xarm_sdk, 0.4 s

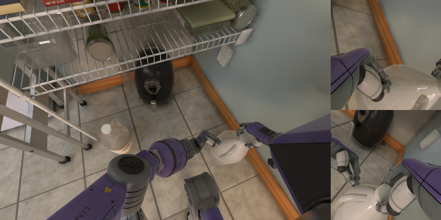R 297 -396 297, -1 0 -100, 100 -3 -1, 35, tips 16 21 124, 24 70 125, 5 71 124, -10 43 56. L 331 -326 210, -51 -77 -38, -83 32 46, 0, tips 14 -42 119, 19 -48 124, 7 -47 122, -10 -42 59. Camera 266 -22 868, 44 -17 -88, -35 -94 0
right.set_servo_cartesian([296.6, -395.6, 296.7, -179.7, 0.1, 88.4])
right.set_gripper_position(310)
right.move_thumb(16.0, 20.6, 124.2)
right.move_index(23.9, 70.3, 125.0)
right.move_middle(5.3, 71.0, 124.3)
right.move_ring(-9.9, 42.8, 55.6)
left.set_servo_cartesian([330.6, -326.3, 209.9, 129.4, -53.5, -66.9])
left.set_gripper_position(0)
left.move_thumb(14.3, -41.7, 119.5)
left.move_index(18.5, -48.2, 124.3)
left.move_middle(6.6, -46.9, 122.1)
left.move_ring(-10.0, -41.8, 58.5)

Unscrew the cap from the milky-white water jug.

right.set_servo_cartesian([295.4, -396.0, 298.2, -179.8, 0.2, 89.9])
right.set_gripper_position(182)
right.move_thumb(18.3, 54.7, 113.0)
right.move_index(22.0, 55.0, 121.1)
right.move_middle(6.1, 56.0, 119.7)
right.move_ring(-9.9, 42.9, 55.5)
left.set_servo_cartesian([330.5, -326.5, 209.6, 129.4, -53.5, -66.9])
left.move_thumb(15.8, -41.4, 119.4)
left.move_index(22.9, -46.4, 124.1)
left.move_middle(4.9, -48.5, 123.5)
left.move_ring(-10.1, -43.8, 54.6)
